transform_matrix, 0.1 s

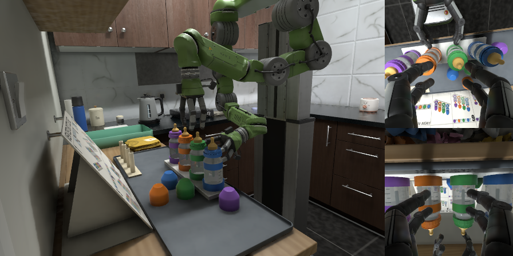R 393 97 76, 96 -1 -28, 1 100 0, 64, tips 19 -40 147, 18 40 147, -18 41 146, -18 -41 147. L 450 110 202, 0 0 -100, 16 99 0, 55, tips 19 36 147, 18 -36 146, -18 -36 147, -18 36 147. Base. Camera 804 759 354, -46 -86 -22, -87 48 -5
right matrix: -0.281 0.007 0.960 0.393 0.000 1.000 -0.007 0.097 -0.960 -0.002 -0.281 0.076; gripper: 0.064; thumb: 0.019 -0.040 0.147; index: 0.018 0.040 0.147; middle: -0.018 0.041 0.146; ring: -0.018 -0.041 0.147
left matrix: -0.987 0.162 -0.002 0.450 0.162 0.987 0.004 0.110 0.002 0.003 -1.000 0.202; gripper: 0.055; thumb: 0.019 0.036 0.147; index: 0.018 -0.036 0.146; middle: -0.018 -0.036 0.147; ring: -0.018 0.036 0.147
base: 0.000 0.000 0.000

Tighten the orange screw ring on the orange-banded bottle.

right matrix: -0.276 0.009 0.961 0.393 0.001 1.000 -0.009 0.060 -0.961 -0.002 -0.276 0.077; index: 0.018 0.041 0.147; ring: -0.018 -0.041 0.146
left matrix: -0.945 -0.328 -0.001 0.449 -0.328 0.945 -0.006 0.098 0.003 -0.005 -1.000 0.204; gripper: 0.056; ring: -0.018 0.035 0.147
